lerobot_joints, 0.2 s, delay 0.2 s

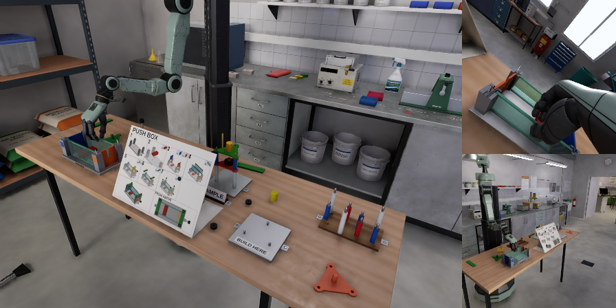R joints -28 6 100 9 -69 -16, 536 294 107, 3 -1 -100, 73 68 2, 13, tips 19 40 149, 31 72 150, 9 73 150, -13 49 78. Torso joints 822. Base. Camera 260 1666 734, -24 -84 -49, -96 26 2
{"j1.pos": -27.9, "j2.pos": 6.5, "j3.pos": 99.7, "j4.pos": 8.8, "j5.pos": -69.2, "j6.pos": -16.0, "grip.pos": 12, "thumb_x.pos": 19.1, "thumb_y.pos": 39.8, "thumb_z.pos": 148.6, "index_x.pos": 31.1, "index_y.pos": 72.0, "index_z.pos": 149.7, "middle_x.pos": 8.7, "middle_y.pos": 72.8, "middle_z.pos": 149.7, "ring_x.pos": -13.3, "ring_y.pos": 48.9, "ring_z.pos": 78.1, "t1.pos": 821.7, "forward.pos": 0.0, "left.pos": 0.0, "turn_left.pos": 0.0}

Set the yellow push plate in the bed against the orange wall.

{"j1.pos": -27.8, "j2.pos": 7.4, "j3.pos": 104.3, "j4.pos": 8.5, "j5.pos": -74.6, "j6.pos": -15.2, "grip.pos": 12, "thumb_x.pos": 19.1, "thumb_y.pos": 39.9, "thumb_z.pos": 148.0, "index_x.pos": 31.1, "index_y.pos": 72.1, "index_z.pos": 149.7, "middle_x.pos": 8.7, "middle_y.pos": 72.3, "middle_z.pos": 150.1, "ring_x.pos": -13.3, "ring_y.pos": 48.4, "ring_z.pos": 79.5, "t1.pos": 821.7, "forward.pos": 0.0, "left.pos": 0.0, "turn_left.pos": 0.0}
